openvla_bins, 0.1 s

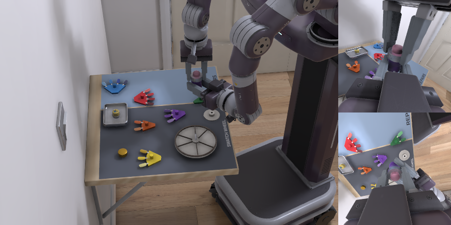R 85 -118 1647, 5 71 70, 100 -5 -2, 37. L 84 -93 1677, -66 -40 64, 74 -49 46, 33. Base. Camera 1244, -3 -71 -70

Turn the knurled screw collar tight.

127 128 128 128 134 133 0 128 128 128 128 128 128 0 128 128 128
